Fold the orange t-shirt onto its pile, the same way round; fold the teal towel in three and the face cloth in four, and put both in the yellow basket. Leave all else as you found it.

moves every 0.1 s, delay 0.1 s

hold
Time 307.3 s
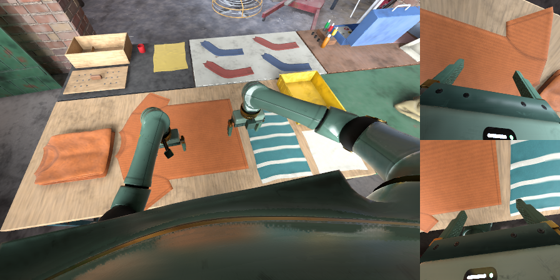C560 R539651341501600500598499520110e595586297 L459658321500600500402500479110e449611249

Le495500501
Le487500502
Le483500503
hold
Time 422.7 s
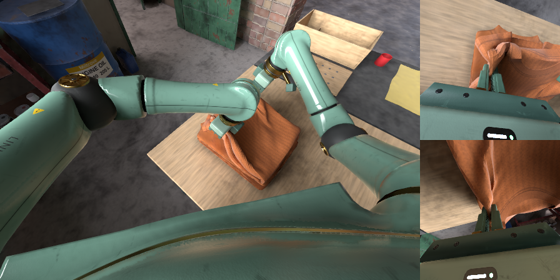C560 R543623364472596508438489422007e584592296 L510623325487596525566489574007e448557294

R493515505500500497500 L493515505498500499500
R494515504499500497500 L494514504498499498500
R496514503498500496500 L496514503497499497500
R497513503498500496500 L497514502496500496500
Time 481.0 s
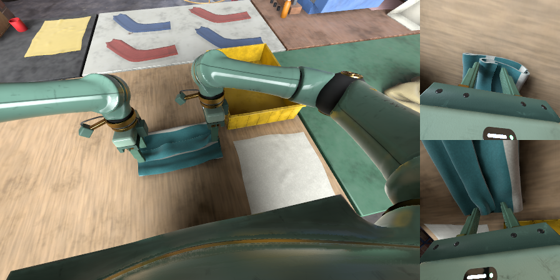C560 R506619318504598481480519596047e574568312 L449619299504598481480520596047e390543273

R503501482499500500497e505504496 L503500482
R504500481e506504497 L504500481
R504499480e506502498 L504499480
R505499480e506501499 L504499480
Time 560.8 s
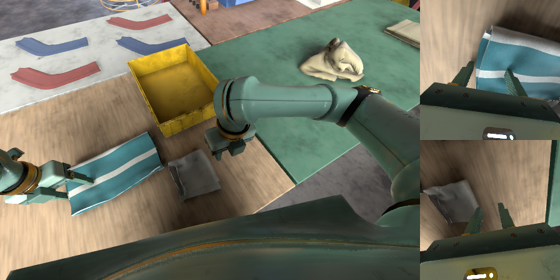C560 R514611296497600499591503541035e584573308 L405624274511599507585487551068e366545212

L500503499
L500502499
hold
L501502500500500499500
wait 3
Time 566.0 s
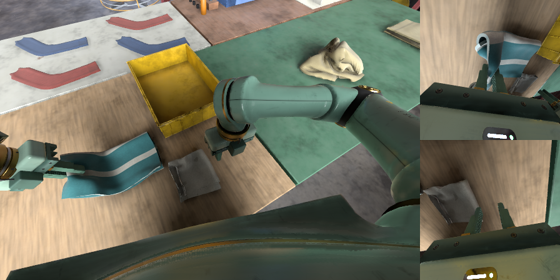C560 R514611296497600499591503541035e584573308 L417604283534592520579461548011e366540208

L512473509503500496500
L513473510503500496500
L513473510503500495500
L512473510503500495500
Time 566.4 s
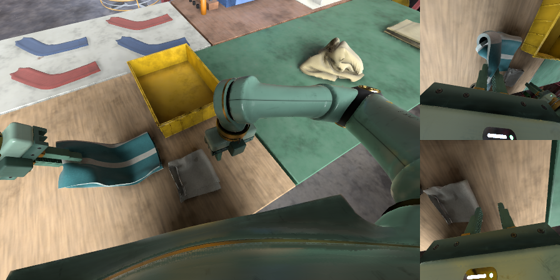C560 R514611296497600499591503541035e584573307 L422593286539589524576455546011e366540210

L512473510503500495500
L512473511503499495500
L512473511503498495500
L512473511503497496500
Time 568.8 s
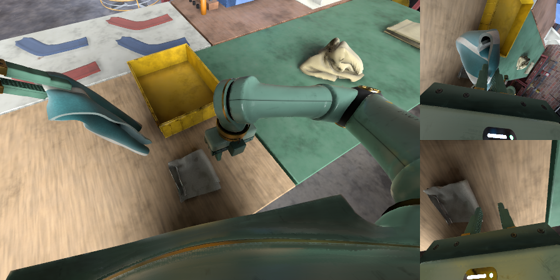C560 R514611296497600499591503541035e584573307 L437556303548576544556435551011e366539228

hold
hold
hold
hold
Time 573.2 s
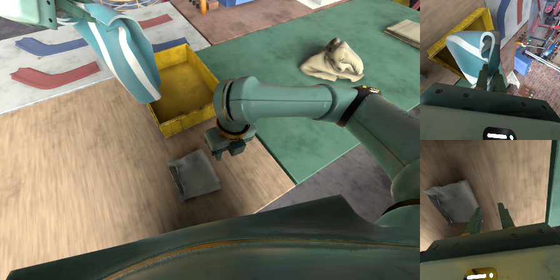C560 R514611296497600499591503541035e584573307 L447539340513569572513427567011e383528265

L508497529502489500500
L508498529502489500500
L507498529502489499500
L507498529502490499500
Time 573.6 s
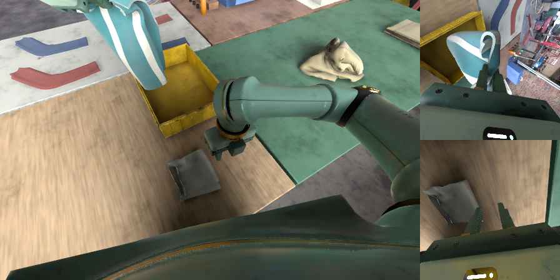C560 R514611296497600499591503541035e584573307 L450538353502567574502426567011e392526274

L507498528501490500500
L507499527501489500500
L507499527502489500500
L506501526501489500500
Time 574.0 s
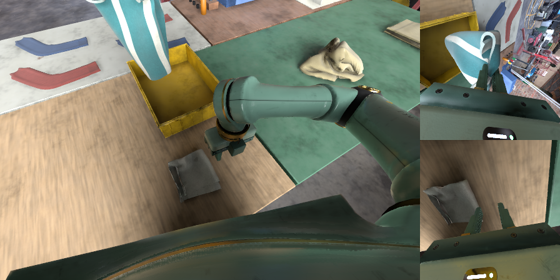C560 R514611296497600499591503541035e584573307 L452538364491567574492425566011e403524282

L506501525501489500500
L506503524501489500500
L506504524501490500500
L505504523500490500500
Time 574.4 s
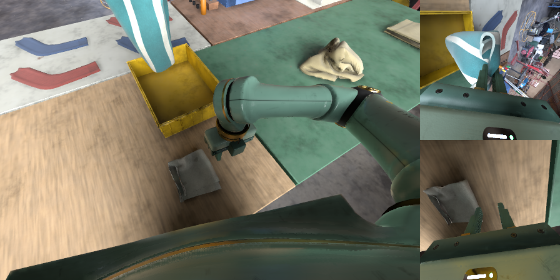C560 R514611296497600499591503541035e584573307 L455539375480566572482425564011e416523288

L505505521500491500500
L505505520501491500500
L505505518501492500500
L504505517501493500500
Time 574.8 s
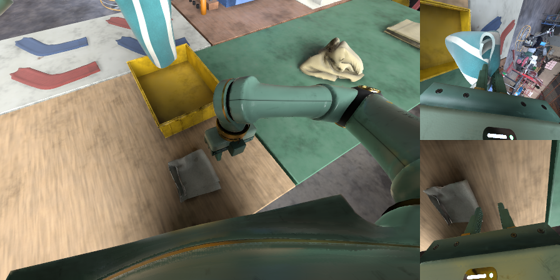C560 R514611296497600499591503541035e584573307 L457542384471566569474425561011e429523292

L504505515501494500500
L503505513500494500500
L503504511500495499500
L502503509501496500500
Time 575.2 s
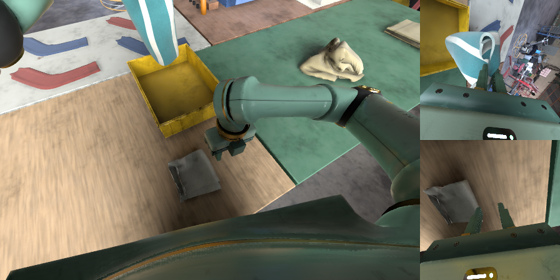C560 R514611296497600499591503541035e584573307 L458544390465567566469425559011e441523293

L502502506501497500500
L501502504500497500500
hold
hold
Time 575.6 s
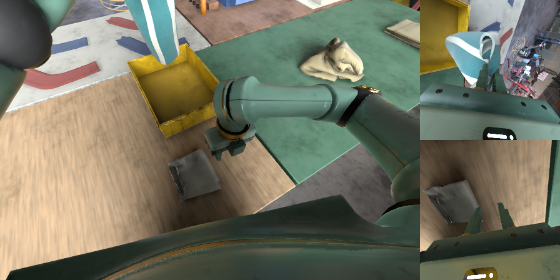C560 R514611296497600499591503541035e584573307 L459545392463566565467425558011e447524293

hold
hold
hold
hold
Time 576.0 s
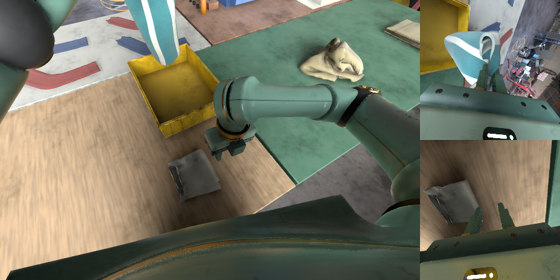C560 R514611296497600499591503541035e584573307 L459545392463566565467425558011e447524293

hold
hold
hold
hold
hold
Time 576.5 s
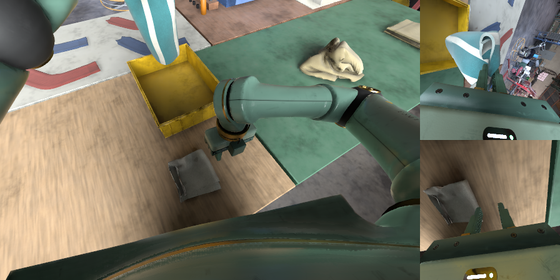C560 R514611296497600499591503541035e584573307 L459545392463566565467425558011e447524293

hold
hold
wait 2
L501501499501500500500
L501503499502500500500
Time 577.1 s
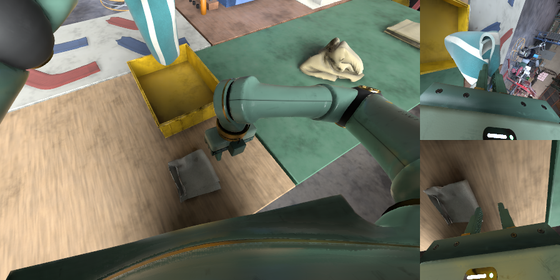C560 R514611296497600499591503541035e584573307 L459545392463566565467425558011e447524293

L501507498502500501500
L500509498503499501500
L501511498504499502500
L501512498504500502500
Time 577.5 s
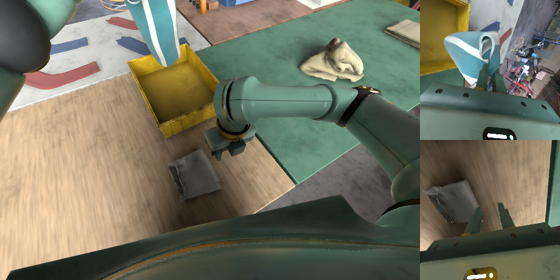C560 R514611296497600499591503541035e584573307 L459548391462563567468423555011e443527294

L501513498504500502500
L500513499504500502500
L499512501505500502500
L499512502505500502500e494505500
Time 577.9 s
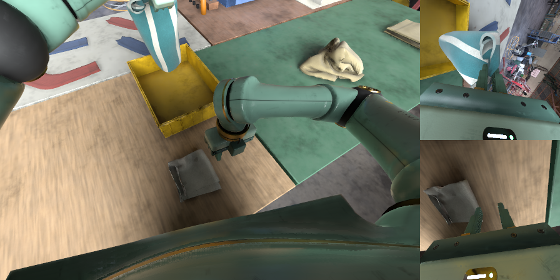C560 R514611296497600499591503541035e584573307 L459554391460559570471419551011e439530294

L498511504505500503500
L497510505505500503500
L497511506505500503500
L496511505506500503500
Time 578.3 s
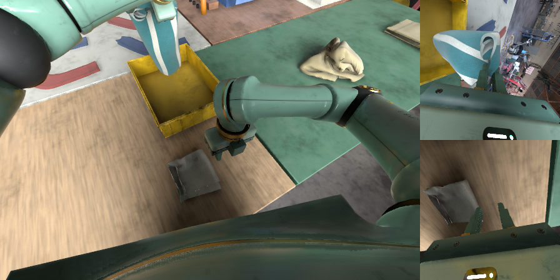C560 R514611296497600499591503541035e584573307 L458559393458552574474415545011e439533294

L497511504505501503500
L498511502504501502500
L500512499501500500500
L502513496499500499500
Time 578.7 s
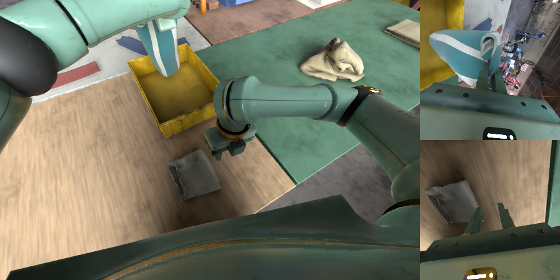C560 R514611296497600499591503541035e584573307 L457564395457547577477411541010e438536294

L505514493497500498500
L505515490496500498500
L506515489496500498500
L506515489496500498500
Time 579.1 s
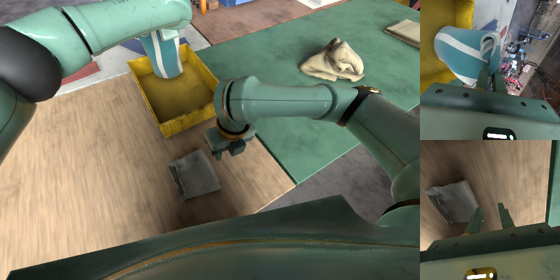C560 R514611296497600499591503541035e584573307 L459570392458551575475414545011e437539294

L506515489495499497500
L505515489495499497500
L506515489494500497500
L506515489494500497500
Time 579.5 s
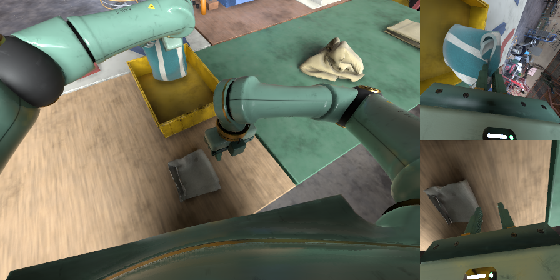C560 R514611296497600499591503541035e584573307 L461577387460557571471418550011e436541294

L506514488494500497500
L507515488494500496500e499502500
L507514488494500497500
L506512489495500497500
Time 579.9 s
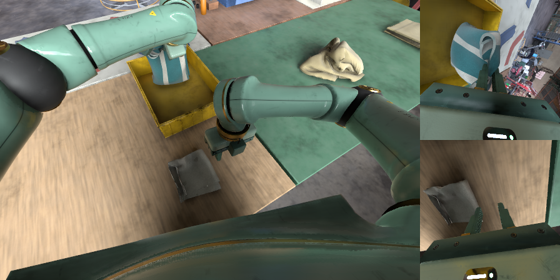C560 R514611296497600499591503541035e584573307 L464583383463565566468424556010e436543294

L505509490496500498500
L503506493497500498500
L502503496
hold
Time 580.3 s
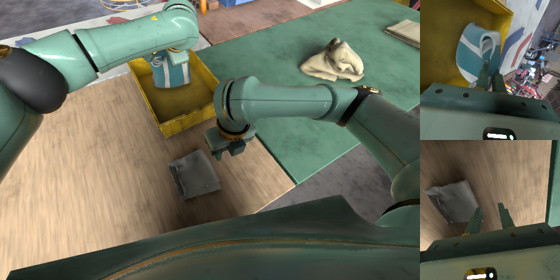C560 R514611296497600499591503541035e584573307 L466587380464569563466428560010e435544294

hold
hold
L501502498499500499500
L502504495497500499500
L504508492496500498500
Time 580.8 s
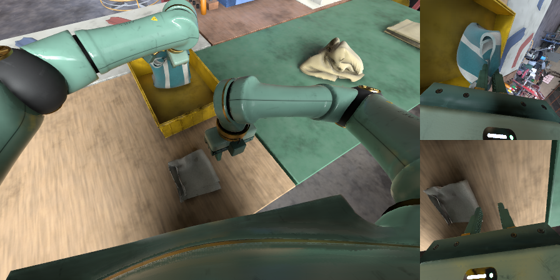C560 R514611296497600499591503541035e584573307 L466588379465570562465429561010e435545294

L505510490495500497500
L506512489494500496500
L506513488494500497500
L506513488494500497500
